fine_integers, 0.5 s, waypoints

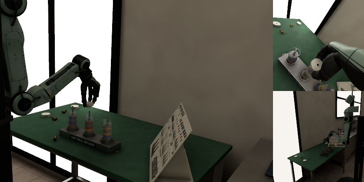R 504 -147 229, 0 2 -100, 100 -5 0, 50, tips 20 20 149, 31 88 150, 8 89 150, -14 51 67. Base. Camera -894 -818 660, 94 27 -23, 29 -96 5
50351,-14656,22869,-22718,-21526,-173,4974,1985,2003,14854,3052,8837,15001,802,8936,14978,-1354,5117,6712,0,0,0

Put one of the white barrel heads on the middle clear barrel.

50183,-15438,21152,-23076,-21257,-57,3524,2046,3579,14637,2958,8089,14888,802,8083,14774,-1352,5121,6705,-25,0,-1
